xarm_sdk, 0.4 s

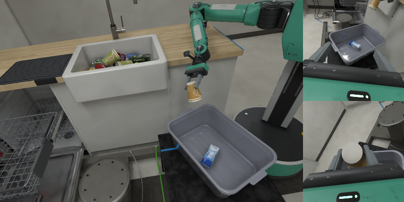R 580 -428 905, 89 18 -43, -5 -88 -47, 52. L 444 112 918, 47 -79 -39, -87 -49 -5, 110. Camera 1222 -116 1426, -56 -52 -65, -61 79 -10
right.set_servo_cartesian([579.8, -427.9, 905.3, -132.0, -50.4, -43.8])
right.set_gripper_position(403)
left.set_servo_cartesian([444.1, 111.8, 918.3, -172.7, -66.7, -67.3])
left.set_gripper_position(850)

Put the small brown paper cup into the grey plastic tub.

right.set_servo_cartesian([604.4, -346.8, 839.5, -144.3, -54.3, -23.1])
right.set_gripper_position(398)
left.set_servo_cartesian([443.9, 111.8, 918.4, -172.6, -66.8, -67.4])
